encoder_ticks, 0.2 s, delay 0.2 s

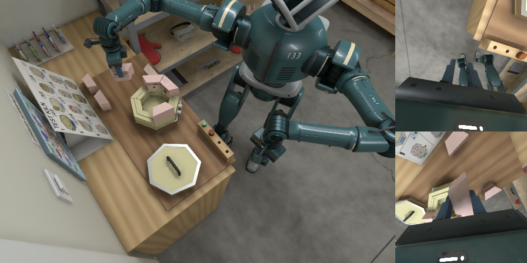R joints 86 90 -71 96 -88 105 -123, 359 -530 1046, 1 0 -100, -78 -62 -1, 39. L joints 107 36 -104 113 -79 81 -126, 400 113 992, 1 0 -100, -36 -93 0, 27. Torso joints 395. Base. Camera 831 69 1872, -41 -21 -89, -48 88 2
3030,3077,1239,3140,1041,3238,651,39,3264,2456,865,3337,1146,2971,610,27,395,0,0,2048

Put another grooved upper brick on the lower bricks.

3016,3079,1261,3230,1072,3243,364,30,3264,2456,865,3337,1146,2971,611,27,395,0,0,2048
